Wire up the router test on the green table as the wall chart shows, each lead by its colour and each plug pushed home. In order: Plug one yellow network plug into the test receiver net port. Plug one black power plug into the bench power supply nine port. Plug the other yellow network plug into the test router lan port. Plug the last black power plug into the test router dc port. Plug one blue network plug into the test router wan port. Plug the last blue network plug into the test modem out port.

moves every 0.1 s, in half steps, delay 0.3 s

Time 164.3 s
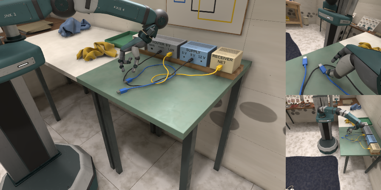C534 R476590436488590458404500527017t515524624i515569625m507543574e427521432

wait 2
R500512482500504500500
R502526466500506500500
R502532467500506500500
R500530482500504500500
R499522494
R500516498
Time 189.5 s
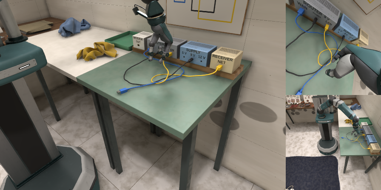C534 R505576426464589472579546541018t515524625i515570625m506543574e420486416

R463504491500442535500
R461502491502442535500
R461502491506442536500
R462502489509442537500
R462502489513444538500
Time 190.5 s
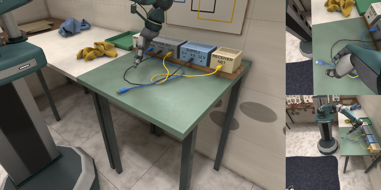C534 R485576420470570435471558576018t515524625i515570625m506543574e427501419

R464540485531458541500
R472550489528466536500
R477550492524474528500
R483536494518482519500
R489522495512490511500
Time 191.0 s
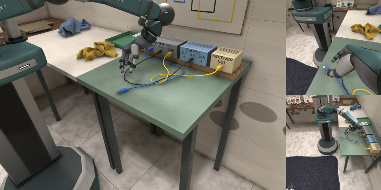C534 R476581416472576441425521563018t515524625i515570625m506543574e430510419

R497510497505496505500
R500504500
hold
hold
hold
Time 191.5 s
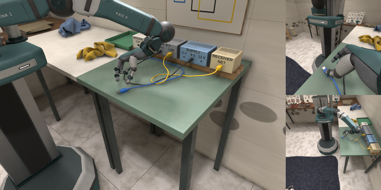C534 R472590415468579448415500552018t515524625i515570625m506543574e432518419

hold
R501516486500504500500
R504534474500506500500
R504538476
R502530490500502500500
R500520500
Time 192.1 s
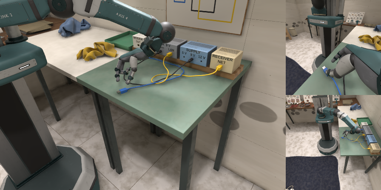C534 R472591414468579448415500553018t515524625i515570625m506543574e433519418

R500514502
hold
hold
hold
hold
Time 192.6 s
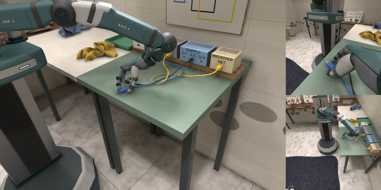C534 R473598411466579448417500555018t516524625i515570625m506543574e433526416

Rt498500499
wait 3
R500500498t499504500i500495500
Rt500503501
R499500498t500503501i500494500
Rt500504500i500494500
Rt500505500i501495500
Rt500506500i501494500
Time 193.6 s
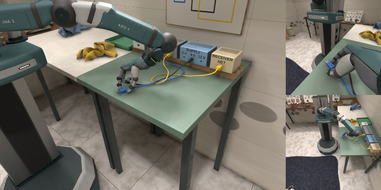C534 R473598411466579449417500555014t515526624i515566626m506543574e433526416

Ri500494500
Rt499503499i500496499
Rt500509497i501491497m500500498
Rt501514495i503487494m500500497
Rt500509497i501493497m500500497
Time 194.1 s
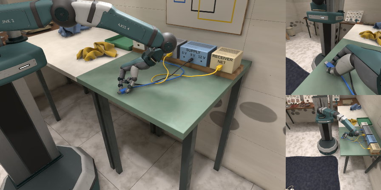C534 R473598411466579449417500555007t516530625i515560626m506543574e433525416

Rt500506498i500495498m500500497
Rm500500497
R500496500i501494498m500500497
R502476500495504497500m500500497
R503456503490510489500
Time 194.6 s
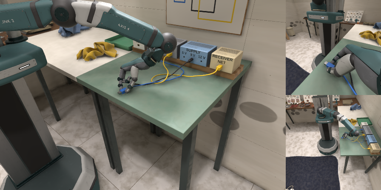C534 R472598411466579449417500555005t515531624i516559625m506543570e433525416

R505456505477522478500t501506499m500500497
R508468508467534467500
R512482509464544460500
R514486510465548459500t502508498i501493498m500501498
R513488507469550459500t502509497i501491497
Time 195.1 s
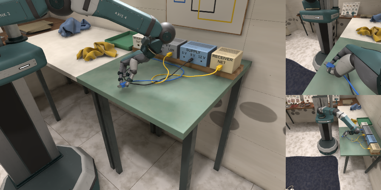C534 R473591412468576443424516563006t515531624i516559625m506544566e432516416

R515488506473552460500t502511497i501490497m500501498
R515488506476554461500t502512497i502488496
R514488503480556462500t502513496i502486495
R514488503482558463500t503513496
R514488503486560464500t503514496i503485495
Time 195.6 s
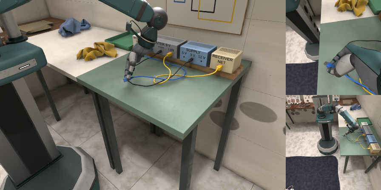C534 R477587415466569436470557577005t515532624i516559625m506545563e427500417

R514490503491562463500
R514490501494562464500
R514490501498562465500
R512490503500562465500
R511492505504562466500
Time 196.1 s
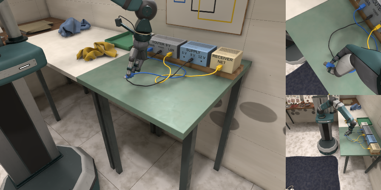C534 R480585417457573447532567567004t515533624i517559625m506545563e420486415

R509492504508562465500
R510494502512562466500
R510494502514562466500
R508494502518560467500
R508496502523558466500
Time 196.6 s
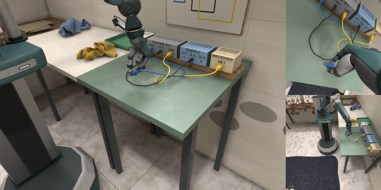C534 R483583418458586471577551540004t515533624i517559626m506545563e411474412

R506498501525558467500t504513496i501485494
R506498501528556468500t505512497i501486495
R505500503533554467500t505514496i502485494
R505500503535552467500
R505502503539550468500t502512497i502488496
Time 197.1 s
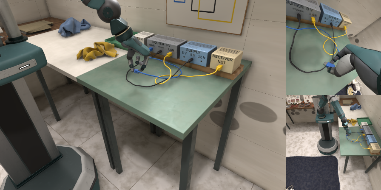C534 R487583420483598510598518491004t515532624i516559625m506545563e403467410

R506502501541546469500t501507498i500493497
R504504501538538472500t501509498i500491497
R504504501532530477500t501507498i500492497
R502502500522520485500t501506498i501494498
R502500500513510491500
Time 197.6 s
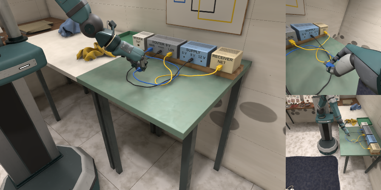C534 R490582422522589541587501451005t517532624i516559625m506545563e401465410

R500500500505504495500
R500502500502502499500t501506499i501493498m500500501
hold
hold
hold
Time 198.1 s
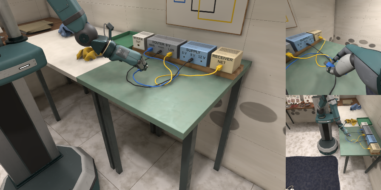C534 R491582423537579549580500441006t517532624i516559625m506545563e403467410

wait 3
B495500500
B485500500
B473500499
B462500498
R498498500 B453500497
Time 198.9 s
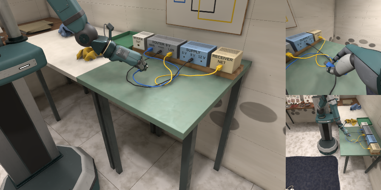C534 R491583423537579550580500440006t517531624i516559625m506545564e403467410

B446500496
B439500496
Rt500506498 B434500496
B431500497
B430500496
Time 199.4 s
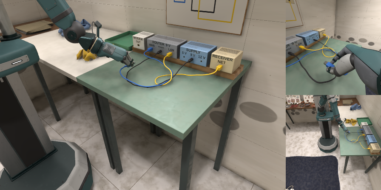C534 R475583436537579549580500440006t517531624i516559625m506545564e387467423

B431500496
B435500497
B440500497
B446500497
B454500497
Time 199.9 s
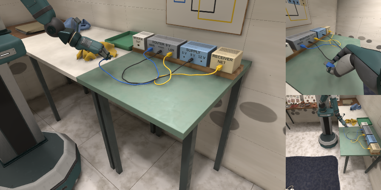C534 R448582458538579549579500439006t516532624i516559625m506545564e361467446

B463500498
B475500499
B486500500
hold
hold
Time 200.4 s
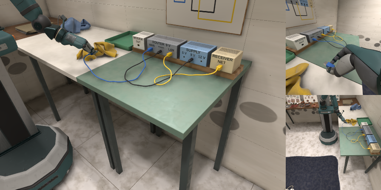C534 R429582475538579548579500438006t516532624i516559625m506545564e341467464

hold
hold
hold
hold
hold
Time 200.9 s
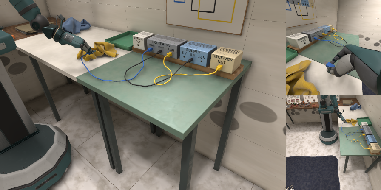C534 R426583477538579548579500438006t516532624i516559625m506545564e338467466

hold
hold
hold
hold
hold
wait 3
